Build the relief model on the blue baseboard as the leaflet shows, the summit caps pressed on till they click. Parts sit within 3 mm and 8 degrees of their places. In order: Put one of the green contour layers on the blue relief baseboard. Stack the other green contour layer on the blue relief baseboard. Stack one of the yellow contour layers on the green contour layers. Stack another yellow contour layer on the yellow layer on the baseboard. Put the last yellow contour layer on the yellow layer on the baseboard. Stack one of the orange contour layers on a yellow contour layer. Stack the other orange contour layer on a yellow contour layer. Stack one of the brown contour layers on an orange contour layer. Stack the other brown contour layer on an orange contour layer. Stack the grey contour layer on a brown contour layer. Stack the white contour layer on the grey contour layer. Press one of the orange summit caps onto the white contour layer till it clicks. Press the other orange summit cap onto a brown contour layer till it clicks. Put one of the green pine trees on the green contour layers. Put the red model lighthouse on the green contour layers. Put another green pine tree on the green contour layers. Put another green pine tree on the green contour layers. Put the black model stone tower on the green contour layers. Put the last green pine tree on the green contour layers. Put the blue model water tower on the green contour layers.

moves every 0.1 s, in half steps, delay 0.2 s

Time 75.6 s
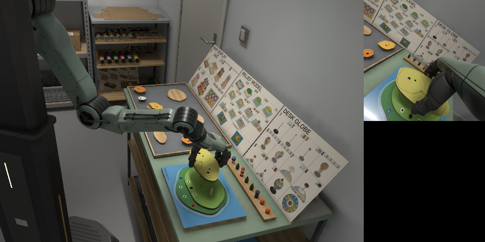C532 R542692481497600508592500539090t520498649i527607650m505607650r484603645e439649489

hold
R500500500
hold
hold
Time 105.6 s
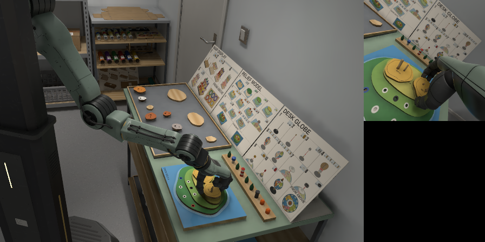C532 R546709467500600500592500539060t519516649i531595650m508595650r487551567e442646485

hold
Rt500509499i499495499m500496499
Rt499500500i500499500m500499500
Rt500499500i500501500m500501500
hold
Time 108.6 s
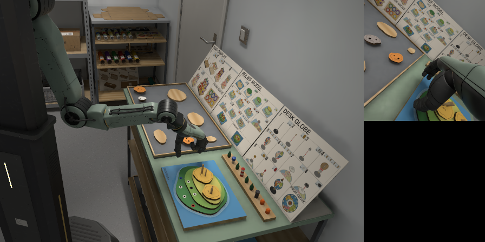C532 R523704520500600500587500549075t519509649i531603650m508603650r487549579e413661507

R457500598500492500500
R458500596500492500500
R460500596502494500500
R460500596502494500500
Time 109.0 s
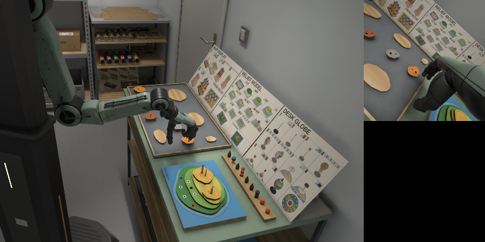C532 R513704541500600499585500553075t519509649i531603650m508603650r487549579e406663512

R458500596502494500500
R458502596502492500500
R457500598502492500500
R457498598502494500500
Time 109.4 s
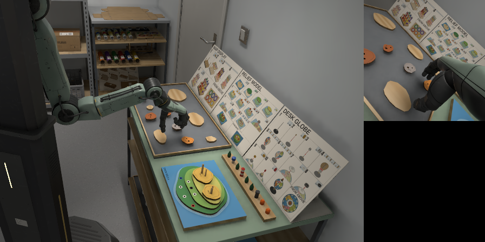C532 R504704563500600499582500557075t519509649i531603650m508603650r487549579e402664514

R460500596502494500500
R460500596502494500500
R458500596502494500500
R458500596502492500500
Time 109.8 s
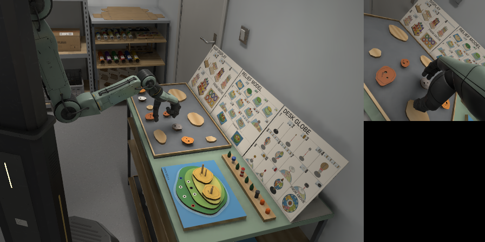C532 R494704585500600499579500561075t519509649i531603650m508603650r487549579e402663518

R460498596502492500500
R458500596502494500500
R459500598500494500500
R460500596500494500500
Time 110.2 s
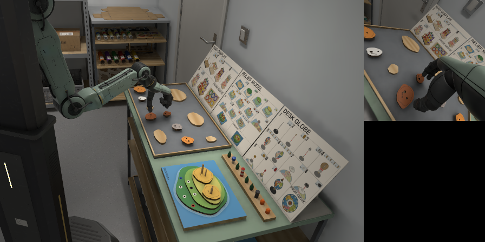C532 R485704607500600500576500565075t519509649i531603650m508603650r487549579e404662526

R458498596502494500500
R458498596502492500500
R458498596502492500500
R458500596502494500500
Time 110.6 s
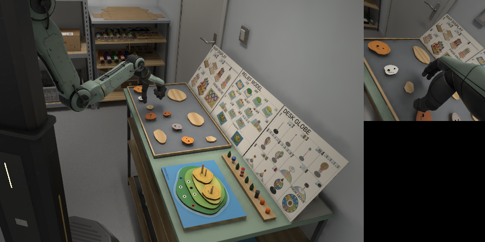C532 R475704628500600499573500568075t519509649i531603650m508603650r487549579e407659537

R459500598502494500500
R460498596502494500500
R460498594502494500500
R461498586502494500500
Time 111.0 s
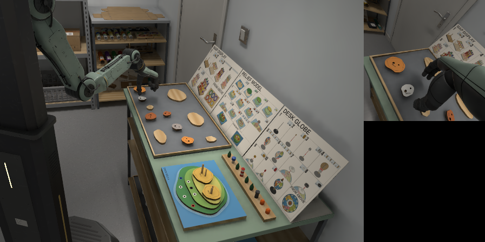C532 R466704650500600499570501572075t519509649i531603650m508603650r487549579e409653551

R467498577502494500500
R472500564
R478498551502498500500
R488498532
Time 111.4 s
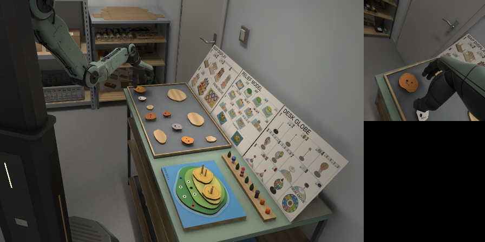C532 R457704669499600499566501575075t519509649i531603650m508603650r487549579e409645565

R495498513
hold
hold
R500500500
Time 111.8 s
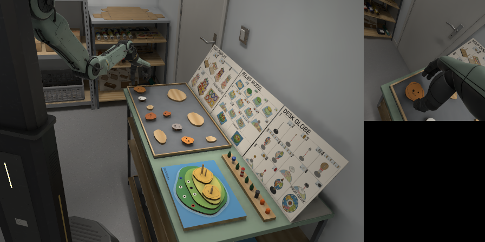C532 R455704675499600500566501575075t519509649i531603650m508603650r487549579e409643568

hold
hold
hold
hold
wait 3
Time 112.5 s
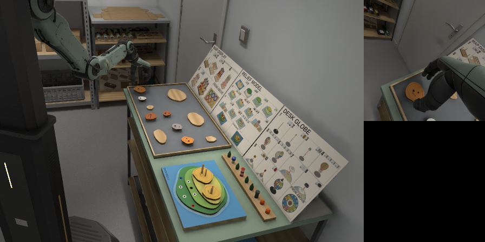C532 R455704675499600500566500575075t519509649i531603650m508603650r487549579e409643568

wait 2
R500514500
R500528500
R500536500
R500538500500498498500
R500534500
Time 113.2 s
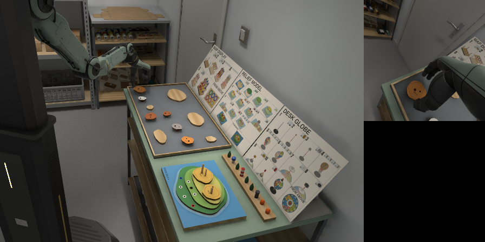C532 R455709675499600500566501575075t519509649i531603650m508603650r487549579e410642569

R500530500500500500500
R500524500
R500520498
R498512498
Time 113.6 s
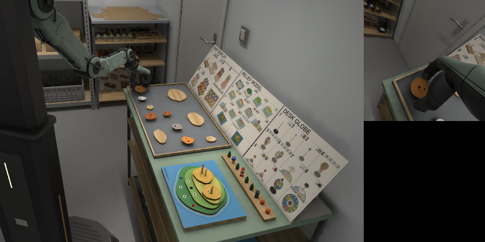C532 R455716675499600500566501576075t519509649i531603650m508603650r487549579e410641570

hold
R500500500
hold
R500500500t500501500i500498500m500498500
Rt500504500i500495500m500495500
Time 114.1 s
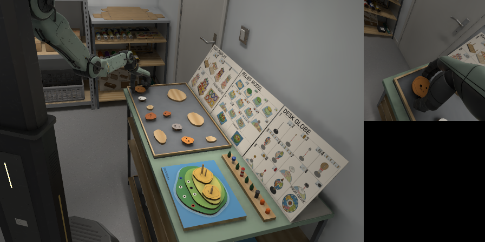C532 R455718675500600500566500576075t519509649i531603650m508603650r487549579e410641570

Ri500495500m500495500
Rt500504500i500495500m500495500
Rt500504500i500495500m500495500
Rt500504500i500495500m500494500
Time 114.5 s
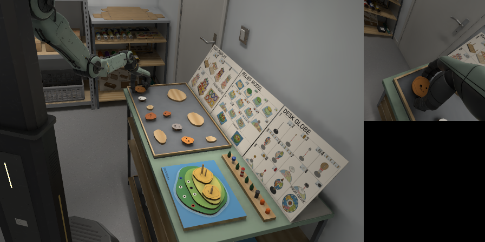C532 R455718675500600500566500576067t519513649i531598650m508599650r487549579e410641570

Rt500504500i500495500m500494500
Rt500499500i500495500m500499500
Rt500501500i500499500m500499499
Rt500508500i500498500m500496499r500500499
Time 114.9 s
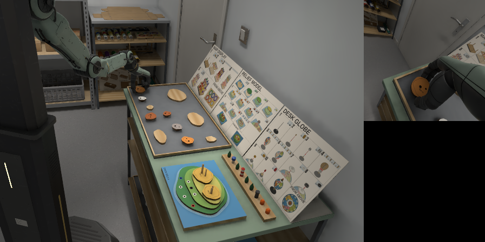C532 R455718675500600500566500576059t519514649i531592650m508593650r487549579e410641570

Rt501516498i499495499m500493498r500500496
Rt501520497i499492499m500491498
R500496500t501518498r500500496
R500482498t501519498i499490499m500489498r500500497
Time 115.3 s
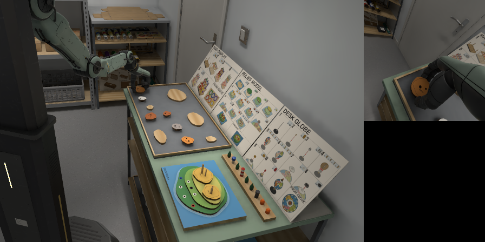C532 R455718675500600500566500576057t519517649i531592650m508593650r487549576e410641570

R504466491r500500497
R513462472500502500500r500501497
R524468450500504500500
R532480429500504500500t501519497r500501497
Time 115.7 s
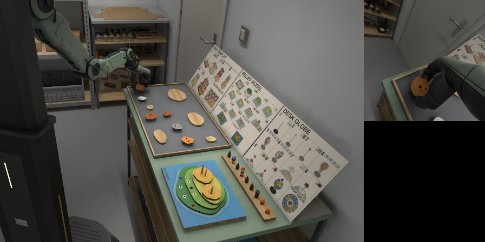C532 R456712672500600500566500575056t519517649i531592650m508592650r487549572e410644566

R540488416500504500500
R544492408498506500500r500501497
R544492405498506502500
R545492403498506502500
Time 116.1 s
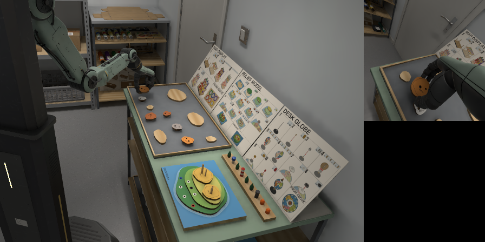C532 R464708654500600501569500573056t519517649i531592650m508592650r487550569e409653552

R545490403498506500500
R544490405498506500500
R542490404
R545490403500504500500
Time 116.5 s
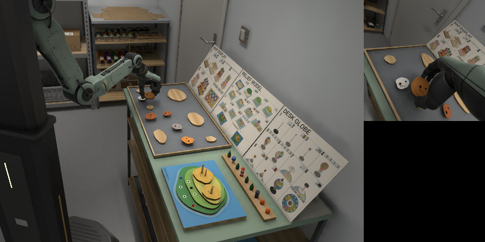C532 R474706633500600500572500569056t519517649i531592650m508592650r487551568e408658538

R545492403500506500500
R544492405498506500500
R544490405498506500500
R544490405498506500500
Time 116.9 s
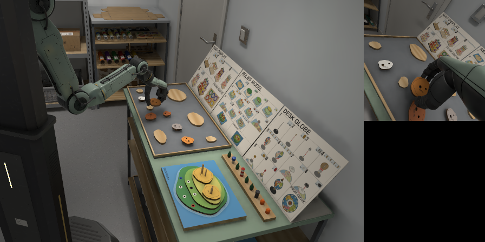C532 R484703611500600501574500567056t519517649i531592650m508592650r487551568e405662527

R544490405498506500500
R544490405498506502500
R544490405498506502500
R544490405498506500500
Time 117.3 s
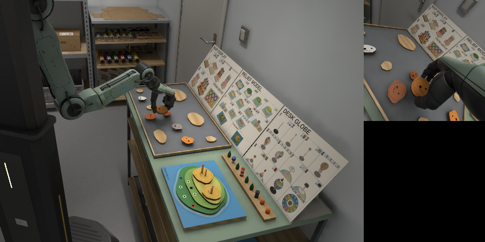C532 R494701589499600501577500563056t519517649i531592650m508592650r487551568e404663520

R542490406498506500500
R542490406498506500500
R544490405498506500500
R544490405498506500500
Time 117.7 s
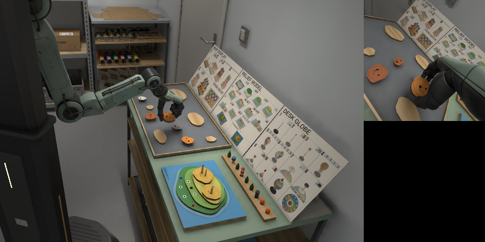C532 R504699568499600500580500560056t519517649i531592650m508592650r487551568e405663516

R544490405498506500500
R544490405498506500500
R544488405500506500500
R542488406500506500500
